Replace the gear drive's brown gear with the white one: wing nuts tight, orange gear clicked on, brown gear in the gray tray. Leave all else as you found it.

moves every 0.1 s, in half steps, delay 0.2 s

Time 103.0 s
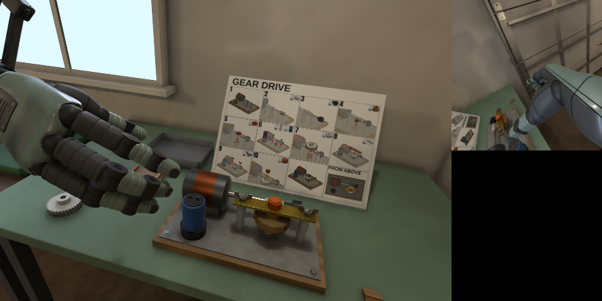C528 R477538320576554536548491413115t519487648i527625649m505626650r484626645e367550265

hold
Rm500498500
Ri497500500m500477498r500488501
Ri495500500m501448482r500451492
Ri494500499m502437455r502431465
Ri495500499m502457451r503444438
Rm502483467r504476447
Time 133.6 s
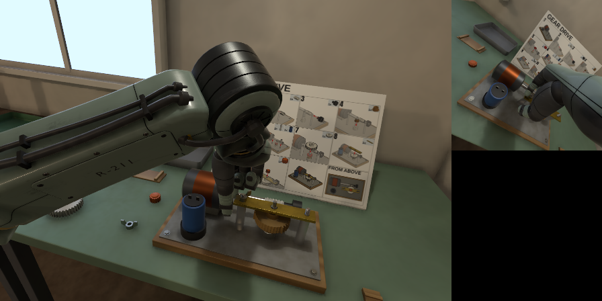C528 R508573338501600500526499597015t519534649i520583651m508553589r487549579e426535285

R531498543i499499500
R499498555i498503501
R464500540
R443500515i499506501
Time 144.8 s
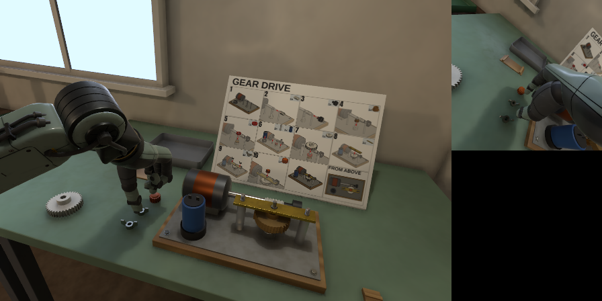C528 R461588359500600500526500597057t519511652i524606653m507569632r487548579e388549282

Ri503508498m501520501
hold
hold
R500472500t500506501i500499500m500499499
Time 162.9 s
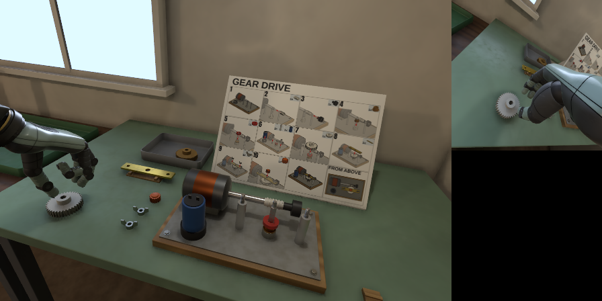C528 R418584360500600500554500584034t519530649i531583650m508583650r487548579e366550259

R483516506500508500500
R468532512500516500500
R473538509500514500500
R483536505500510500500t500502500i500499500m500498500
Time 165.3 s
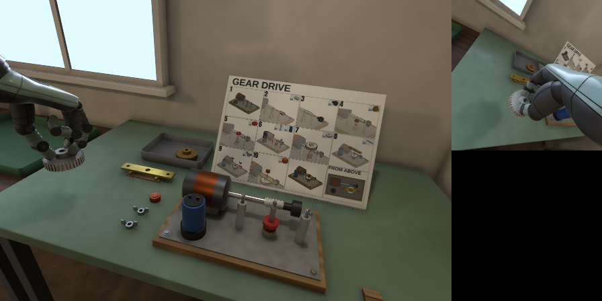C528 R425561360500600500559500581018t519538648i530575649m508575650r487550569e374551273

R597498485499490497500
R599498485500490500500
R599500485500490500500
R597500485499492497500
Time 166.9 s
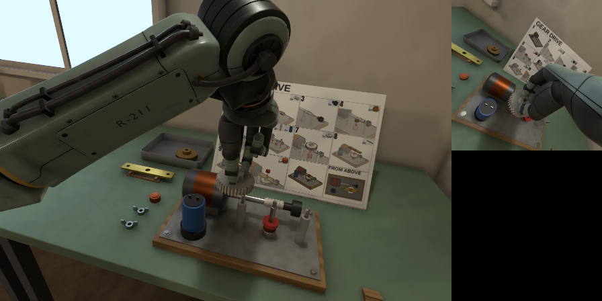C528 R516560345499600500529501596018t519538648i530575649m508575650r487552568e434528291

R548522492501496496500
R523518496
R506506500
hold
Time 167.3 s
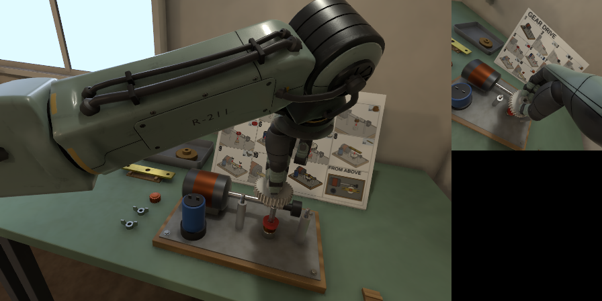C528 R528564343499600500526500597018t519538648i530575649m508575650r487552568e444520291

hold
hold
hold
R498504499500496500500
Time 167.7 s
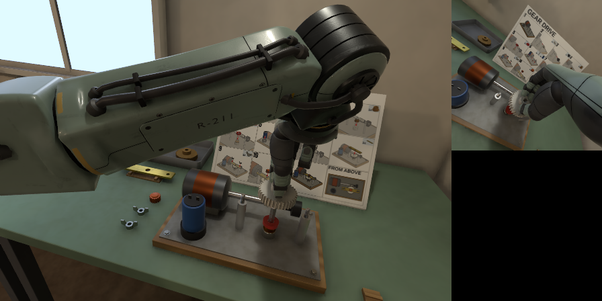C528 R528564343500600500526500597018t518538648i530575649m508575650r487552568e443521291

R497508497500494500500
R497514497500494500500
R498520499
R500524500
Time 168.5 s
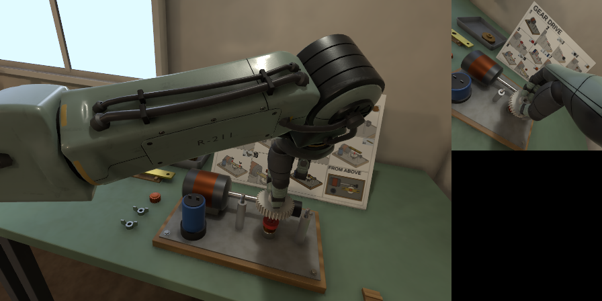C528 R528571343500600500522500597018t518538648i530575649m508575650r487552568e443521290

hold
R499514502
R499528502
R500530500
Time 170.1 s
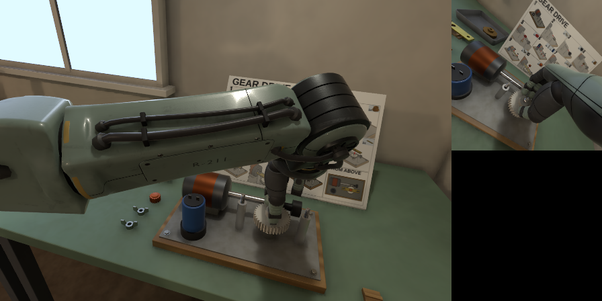C528 R528578343500600500522500597034t519530649i531582650m508583650r487551573e443521290

R498464499r500498504
R495436502t500498500i500502500m500501500r500499503
R475440516504500495500
R452460531508500490500t500499500
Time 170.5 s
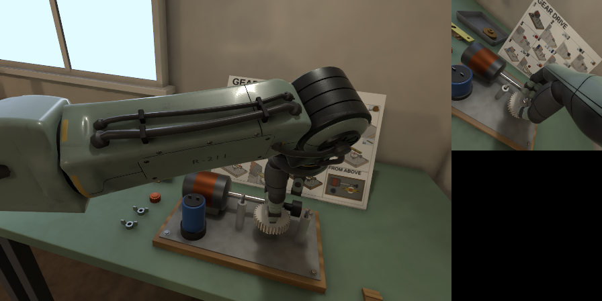C528 R527571343501600500523500597035t519529649i531583650m508583649r487548579e442522290

R435476542512500485500
R421488552515500482500
R413498557517500483500
R412500559516500485500
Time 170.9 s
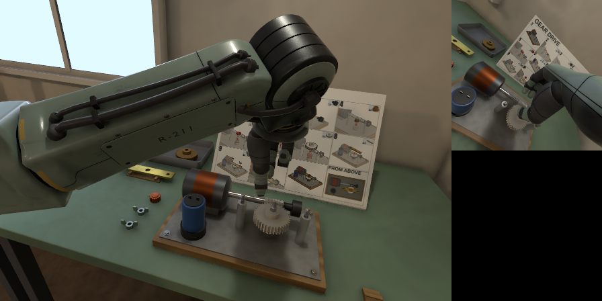C528 R517564351510599507522491597037t519528649i531584650m508584649r487548580e427533290

R414500560511502487500
R414500560507502492500
R415500562
R415502562
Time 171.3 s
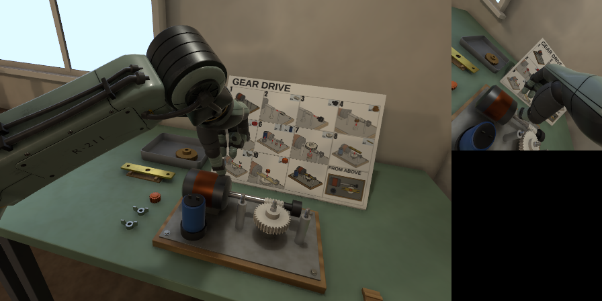C528 R496563366522596517522478595037t519528649i531584650m508584649r487549580e409543290

R418502561498500506500
R420502562494500511500
R420504562488500515500
R419504564485500518500
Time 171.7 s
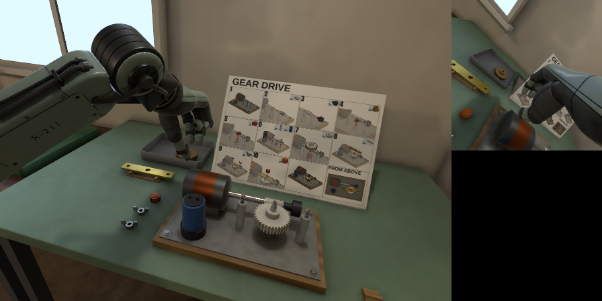C528 R479563378520597516523480595037t519528649i531584650m508584649r487549580e401545293

R421510563486502520500
R427520560486502520500
R442542547487500517500
R467572526492500510500
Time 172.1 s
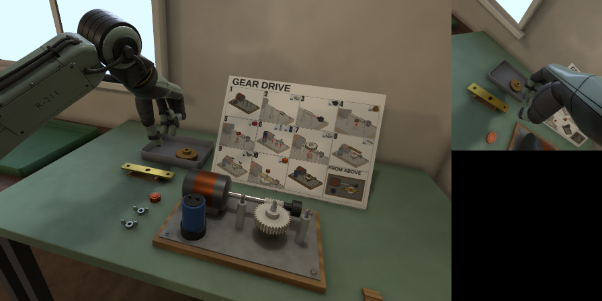C528 R461566392506600505526494596037t519528649i531584650m508584649r487549580e400543302

R486588510
R497582501
R501556498
R501524498
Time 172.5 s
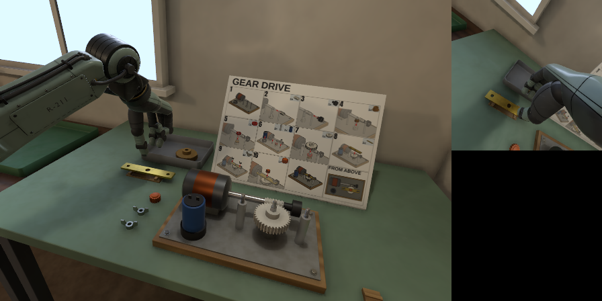C528 R454582397500600499526501597037t519528649i531584650m508584649r487549580e398543302

hold
hold
hold
hold
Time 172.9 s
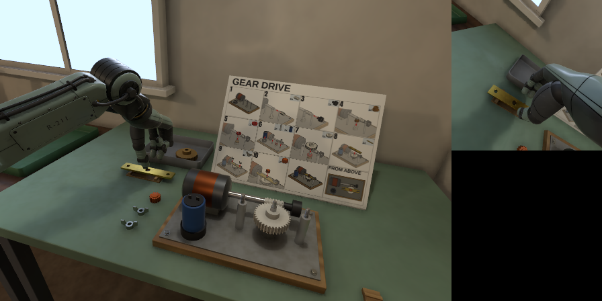C528 R454587397500600499526501597037t519528649i531584650m508584649r487549580e397544301

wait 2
R489518502500498500500
R477536504
R482540504
R493532502t500502500i500499500m500499500
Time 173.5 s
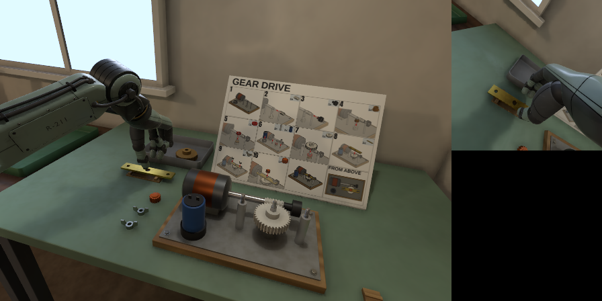C528 R452590397500600499525501597037t519528649i531584650m508584649r487549580e396544300

R497524501t500505500i500496500m500495500
R500514500t500508500i500492500m500492500
R500506500t500504500i500490500m500496500
Rt500504500i500496500
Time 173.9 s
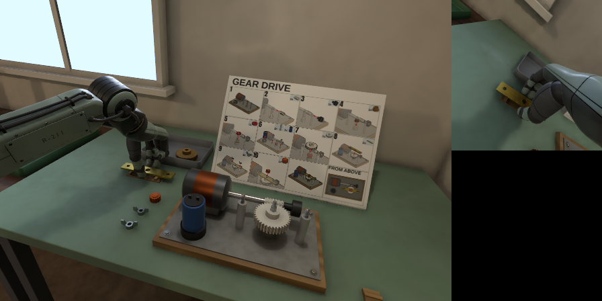C528 R451596398500600499525501597027t519533649i531580650m508579650r487549580e395545300

Ri500500499m500499499
Rt501510497i499498498m500495498r500500497
R500498500t502516495i499493498m500492497r500500496
R500482500t502517495i499492498
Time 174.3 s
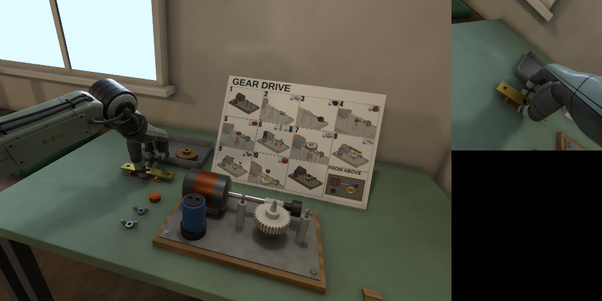C528 R451597398500600500525500597024t519534649i531578649m508578649r487549579e395545300

R500460500m499491497r500500497
R500432500i499491498r500500497
R500410500r500500497
R503396499i499492498r500500497
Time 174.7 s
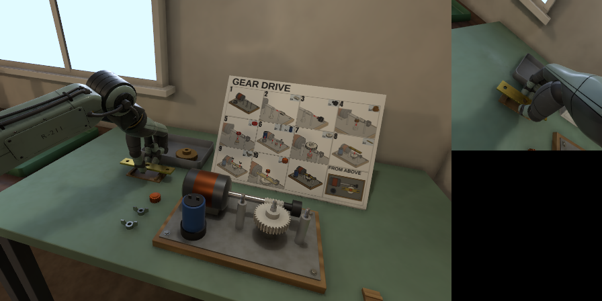C528 R450586398500600500525500597023t520535648i531577650m508577649r487549574e395544300

R510398495r500501497
R536418477
R563444457r500501497
R580472444
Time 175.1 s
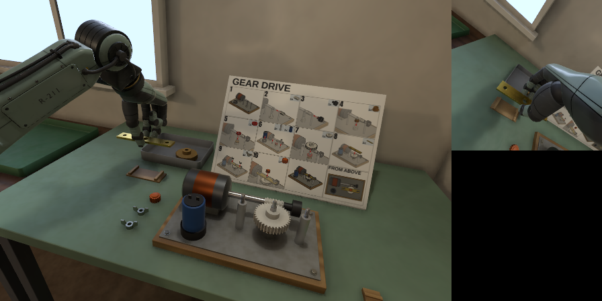C528 R454568395501600500525500597023t520535648i531577650m508577649r487549571e400542304

R588490441
R589498439r499502499
R587498438
R586498440500500500500
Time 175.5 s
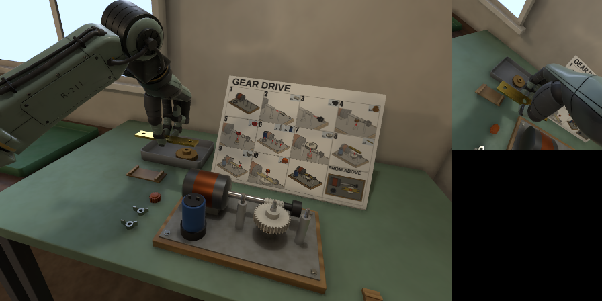C528 R473564382500600500525500597023t520535648i531577650m508577649r486551568e409540301

R586498440
R587498438
R587498438
R586498440
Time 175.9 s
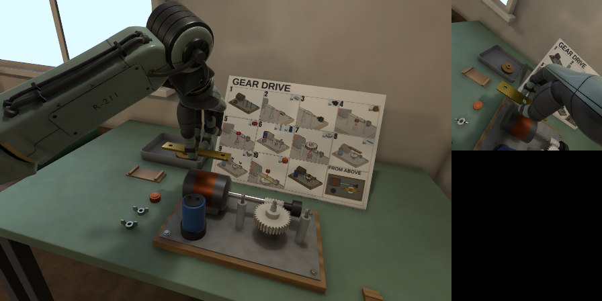C528 R492564369499600500525500597023t520535648i531577650m508577649r486552568e420536298

R586498440
R584498439
R584498439
R584502441
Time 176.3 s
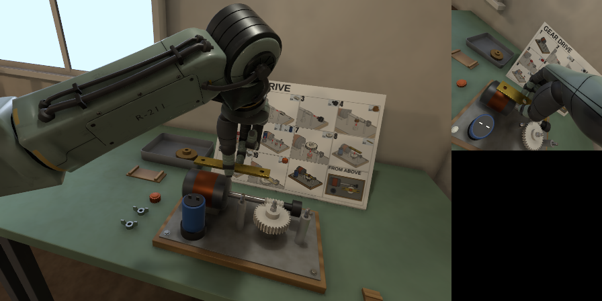C528 R512564355499600500525500597023t520535648i531577650m508577649r486552568e432529295

R577508447
R549522465t500516496m500493498
R518534485499502497500
R501526498
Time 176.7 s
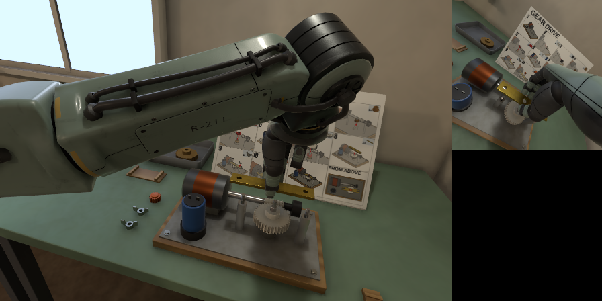C528 R528568343499600500525500597023t519535648i531577650m508578650r486552568e443521291

hold
hold
hold
R501502498
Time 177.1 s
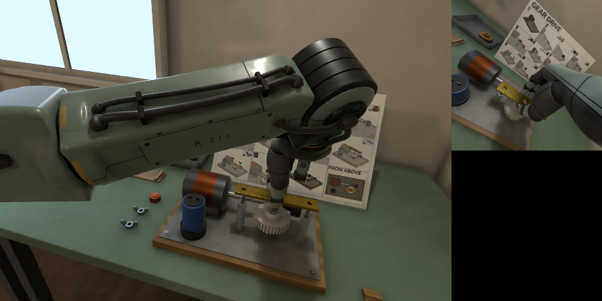C528 R528571344500600500526500597023t519536648i531577650m508578650r486552568e443521291

R501506498
R500510500
R500510500
hold
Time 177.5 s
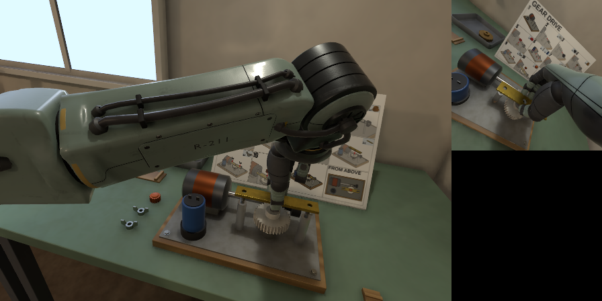C528 R528573343500600500526500597023t519536648i531577650m508578650r486552568e443521291

hold
hold
R498506499
R498512499
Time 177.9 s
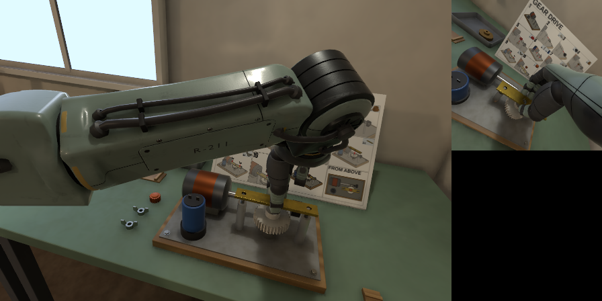C528 R528573343500600500526500597023t519536648i531577650m508578650r486552568e443522291

R500510500
R502504501t502515496m500491497
hold
R499500504
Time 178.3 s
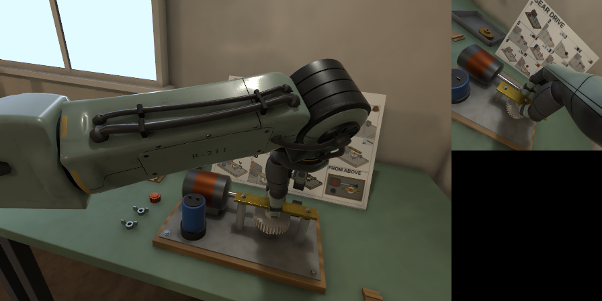C528 R528576343500600500526500597023t519536648i531577650m508578650r486552568e442522291

R495500502
R494500498
hold
R500500496
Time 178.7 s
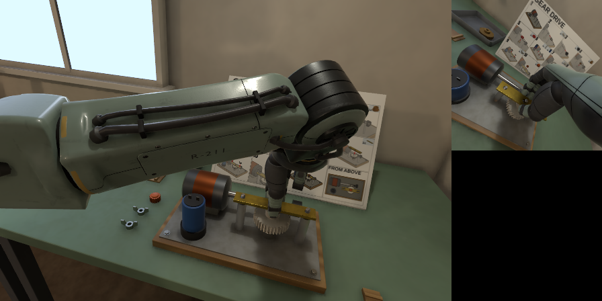C528 R528576343500600500526500597023t519535649i531577650m508577650r486552568e442522291

R503500499
hold
R501500503
hold
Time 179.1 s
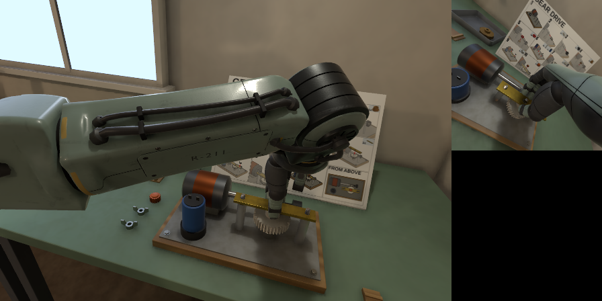C528 R528576343500600500526500597023t519535649i531577650m508577650r486552568e442522291

R497502501
R498502499
hold
hold
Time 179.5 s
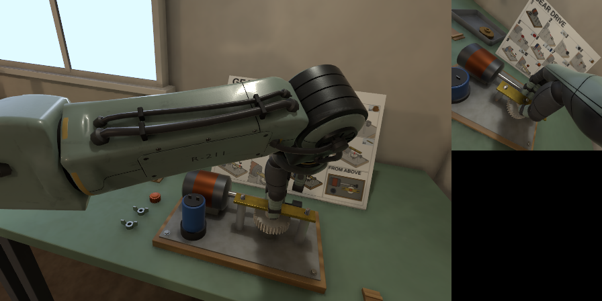C528 R528577343500600500526500597023t519535649i531577650m508577650r486552568e442522291

hold
R500500500t501508498i499496499m500496498
Rt501500500i500499500m500499500
R498500499t500499500i500501500m500501500
hold
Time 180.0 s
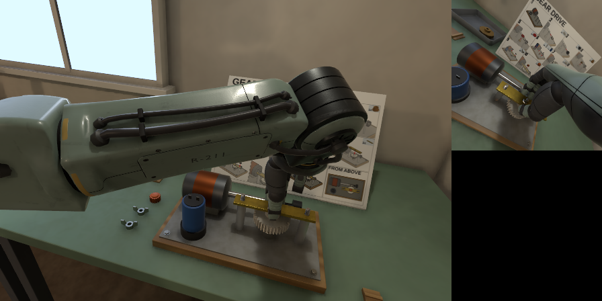C528 R528577344500600500526500597025t520533649i531578650m509578650r486552568e442522291

Rt500500499i500501500m500501500
Rt500499500i500501500m500501500
R500500500t500495500i500505500m500506500r500500501
Rt500493500i500507500m500507500r500498505
Rt500495500i500505500r501497508
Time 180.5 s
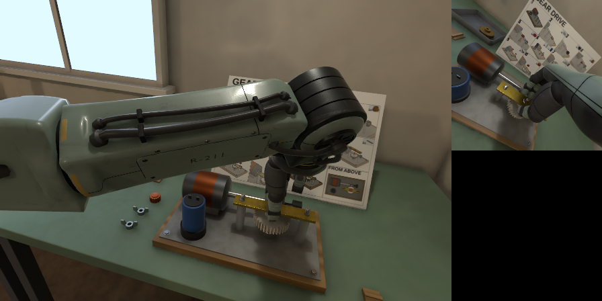C528 R528577343500600500526500597033t519530649i531582650m509583650r486552568e442522291

Rr501497508
Rr500499506
hold
Rr500500502
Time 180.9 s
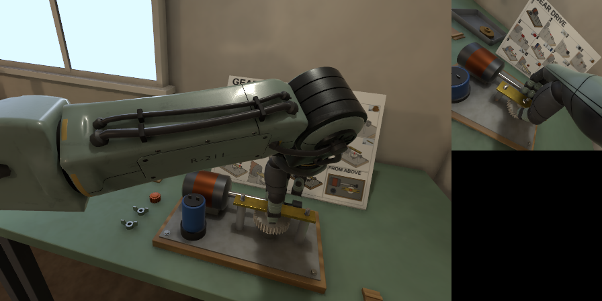C528 R528577343500600500526500597040t519526649i531585650m509586650r486548578e442522291

hold
R500498500
R500496500
R500488500
R498476499
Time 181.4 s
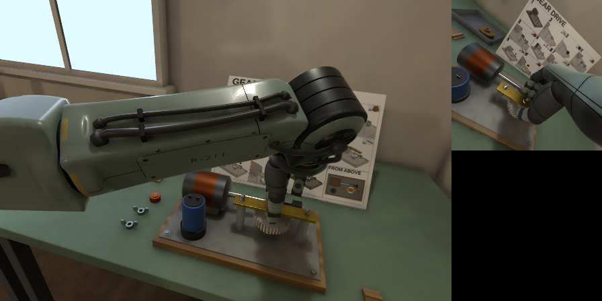C528 R528577343500600500526500597040t519526649i531585650m509586650r487548579e442522291

R498464499
R500458500
R500466500
R500484500
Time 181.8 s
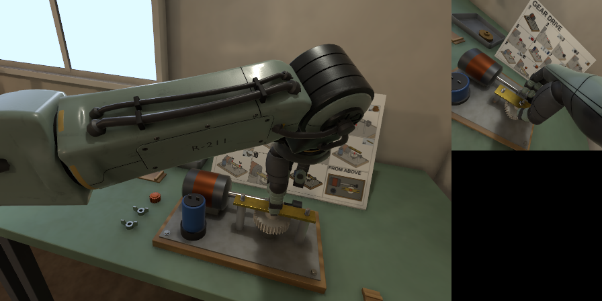C528 R528569343500600500526500597040t519526649i531585650m509586650r487548579e442521291

hold
hold
hold
Rt500499500i500502500m500499499
Rt500491502i498512503m499489493
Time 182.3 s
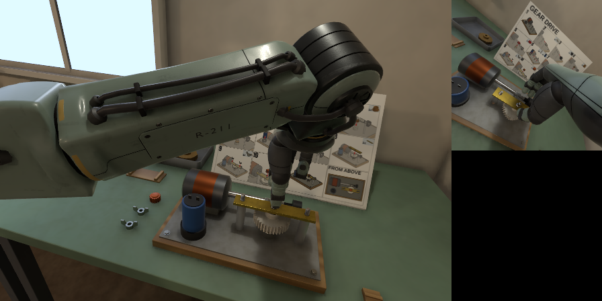C528 R528567343500600500526500597040t519526649i531586650m509586650r487548579e443521291

Rt500477502i496525502m498471473
Rt500468500i491530499m499471456
Rt501473497i492524496m500484457
Rt501484497i494514496m501495474
Rt500493498m501498489
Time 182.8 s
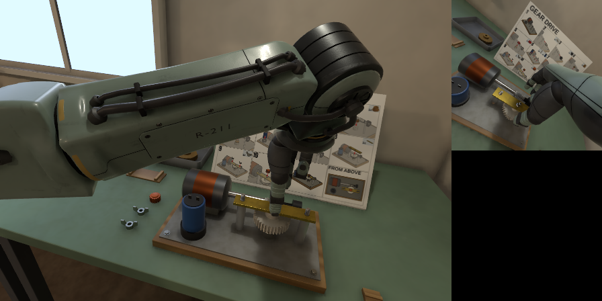C528 R528567343500600500526500597074t520494649i522620650m507554604r487548579e443521291

Ri499503499m501499493
hold
R486496503t500503501i500496501
R464488506t500507501i500492501
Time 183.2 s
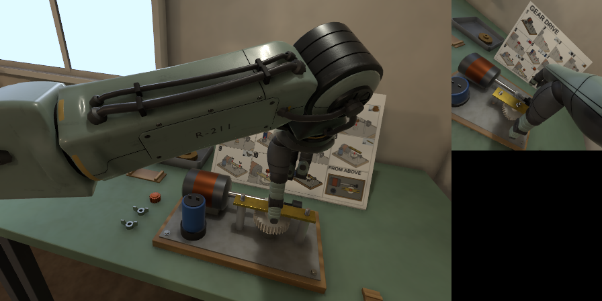C528 R528567343500600500526500597082t520487648i520624649m508552591r487548579e443521291

R445488510t500510501i500490501
R433494514t500510500i500490500
R427500513t500510500i500490500
R427500513t500510500i500490500
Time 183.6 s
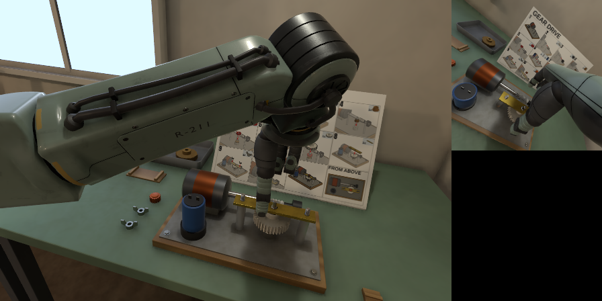C528 R519566345501600500526500597068t520496649i520614650m508552590r487548579e434529291

R429500514t500511500i500490500
R429502514t500511500i500490500
R427502513t500511500i500490500
R426500515t500510500i499490500
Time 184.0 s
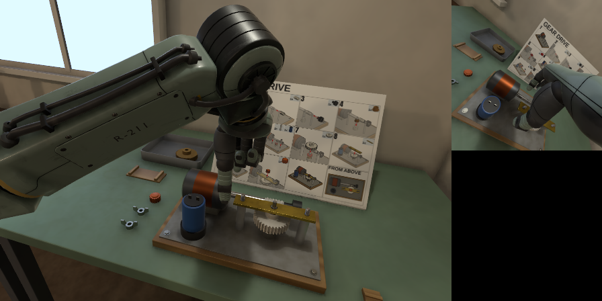C528 R503565348501600500526500597048t520510649i520600650m508552590r487548579e422537290

R429500514t500510500i500490500
R429502512t500509500i500489500
R429500512t500510500i501489500
R427500513t500510500i501489500
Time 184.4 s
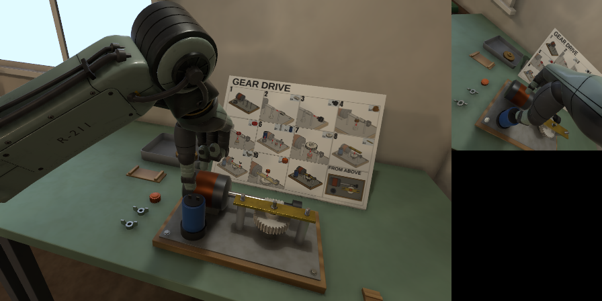C528 R487565351501600500526500597028t520523649i520587650m508552590r487548579e410543289

R429506514t500510500
R431514513t500510500i500495500
R443530511t500504500i500496500
R459550508t500504500
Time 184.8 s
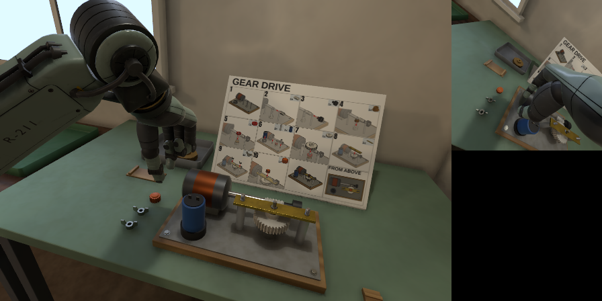C528 R469567354501600500526500597008t519536649i521575650m508552590r487548579e398547286

R477566504t500504499i501495499m500500499
R491572501t500501500i500499500
R498570499t500501500
R500564500
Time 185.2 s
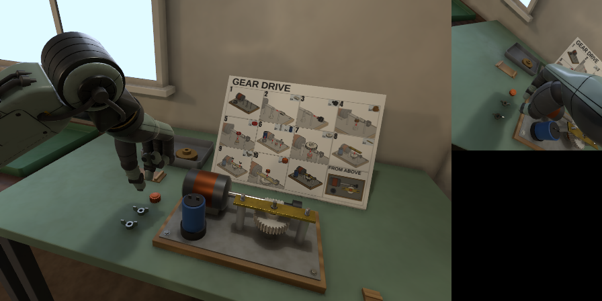C528 R462580356500600499526501597001t520541649i522570650m508552589r487548579e390549282

R500546500i500501500m500500501
R500518500
hold
hold
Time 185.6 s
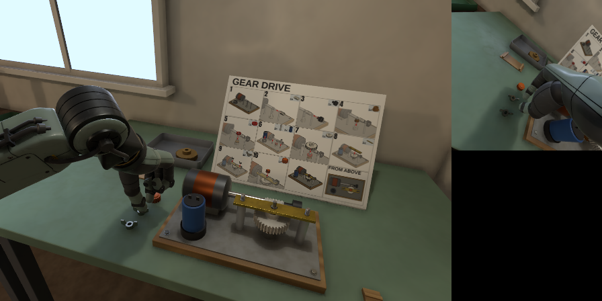C528 R462590356500600500526501597002t520541649i521572650m508552590r487548579e388549281

hold
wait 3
R493512512
R487522523
R489526517
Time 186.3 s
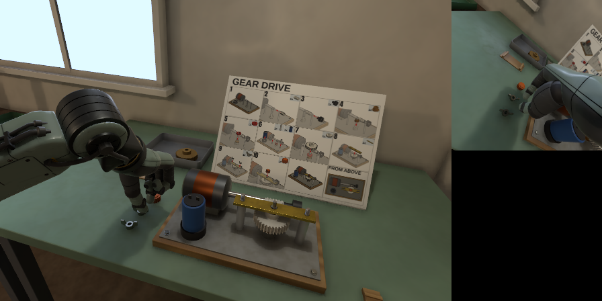C528 R462591357500600500526500597002t520541649i521572650m508552590r487548579e388549281

R495526507t500502500i500499500
R499520502t500505500i501495500
R500512500t500505500
R500506500t500505500i501495500
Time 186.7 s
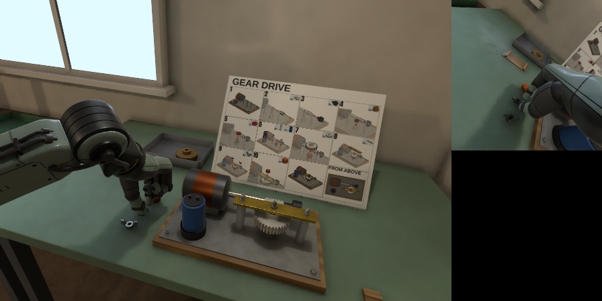C528 R461597359500600499526501597000t520543649i522570650m508552590r487548579e387549281

Rt500505500i500495500
Rt500500499i500495500
Rt500503499i500497499m500500499
R498498499t501506498i501495498m500499496r500500497
